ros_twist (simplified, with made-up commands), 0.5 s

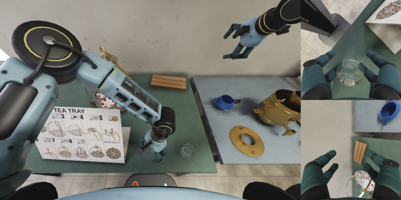R 580 -330 411, 64 0 -77, -77 0 -64, 68, tips 19 -42 131, 19 42 131, -19 40 131, -19 -40 131. L 257 -6 109, -15 18 -97, 77 64 0, 68, tips 18 42 131, 19 -42 131, -19 -28 133, -19 26 133. Base. Head 0 52. Camera 129 -2 636, 61 0 -79, 0 -100 0

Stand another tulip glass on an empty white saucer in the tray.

right_twist: {linear: {x: 0.000, y: 0.000, z: 0.000}, angular: {x: 0.00, y: 0.00, z: 0.00}}
right_gripper: {position: 0.068}
right_thumb: {thumb_x: 0.000, thumb_y: 0.000, thumb_z: 0.000}
right_index: {index_x: 0.000, index_y: 0.000, index_z: 0.000}
right_middle: {middle_x: 0.000, middle_y: 0.000, middle_z: 0.000}
right_ring: {ring_x: 0.000, ring_y: 0.000, ring_z: 0.000}
left_twist: {linear: {x: 0.085, y: 0.056, z: 0.192}, angular: {x: 0.00, y: 0.00, z: -0.56}}
left_gripper: {position: 0.068}
left_thumb: {thumb_x: 0.000, thumb_y: 0.000, thumb_z: 0.000}
left_index: {index_x: 0.000, index_y: 0.000, index_z: 0.000}
left_middle: {middle_x: 0.000, middle_y: 0.000, middle_z: 0.000}
left_ring: {ring_x: 0.000, ring_y: 0.000, ring_z: 0.000}
cmd_vel: {linear: {x: 0.000, y: 0.000}, angular: {z: 0.000}}
head: {pan: 0.00, tilt: 0.00}
